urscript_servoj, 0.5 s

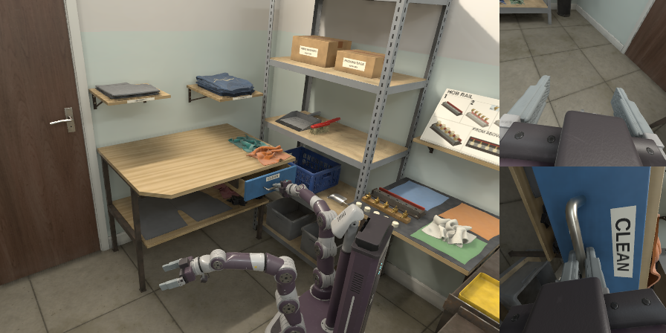R joints 37 14 -17 98 52 22 -145, 530 -456 697, 90 -30 -31, 29 -10 95, 12. L joints 36 15 -18 89 -5 25 6, 497 513 718, 73 57 -37, 62 -79 1, 92. Torso joints 14. Base. Camera -323 1286 1744, 46 -77 -43, -84 -54 6
servoj([0.6410, 0.2366, -0.3013, 1.7136, 0.9054, 0.3875, -2.5378]) # right
rq_move(223) # right
servoj([0.6245, 0.2614, -0.3055, 1.5576, -0.0844, 0.4349, 0.1020]) # left
rq_move(5) # left
set_torso([0.014])
set_base([0.000, 0.000, 0.0000])

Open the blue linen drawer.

servoj([0.7042, 0.0637, -0.2995, 1.9082, 1.0193, 0.4306, -2.6628]) # right
rq_move(232) # right
servoj([0.6248, 0.2614, -0.3057, 1.5572, -0.0819, 0.4353, 0.0998]) # left
